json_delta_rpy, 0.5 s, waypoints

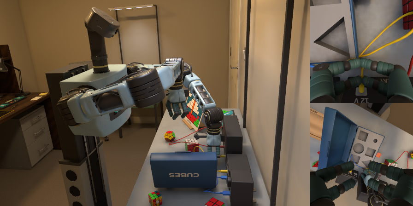R 348 44 289, 0 -1 -100, -52 86 -1, 23, tips 19 -20 109, 19 19 109, -19 20 109, -19 -20 109. L 481 189 33, 0 0 -100, -10 99 0, 0, tips 19 3 110, 19 -7 110, -19 -6 107, -19 8 108. Base. Camera 577 -913 701, -30 90 -32, 95 29 -8

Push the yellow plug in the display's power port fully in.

{"right": {"position": {"x": -0.5, "y": -0.1, "z": 0.2}, "thumb": {"thumb_x": 0.0, "thumb_y": 0.6, "thumb_z": -0.4}, "index": {"index_x": 0.0, "index_y": -0.2, "index_z": 0.2}, "middle": {"middle_x": 0.0, "middle_y": -0.6, "middle_z": -0.7}, "ring": {"ring_x": 0.0, "ring_y": -0.3, "ring_z": 0.4}}, "left": {"position": {"x": -16.3, "y": -2.0, "z": 0.5}, "rotation": {"roll": 0.0, "pitch": 0.0, "yaw": -0.1}, "thumb": {"thumb_x": 0.0, "thumb_y": -9.1, "thumb_z": -7.0}, "index": {"index_x": 0.0, "index_y": 14.5, "index_z": -11.5}, "middle": {"middle_x": 0.0, "middle_y": 8.3, "middle_z": -6.1}, "ring": {"ring_x": 0.0, "ring_y": -8.2, "ring_z": -6.2}}, "base": {"forward": 0.1, "left": 0.0, "turn_left": 0.0}}
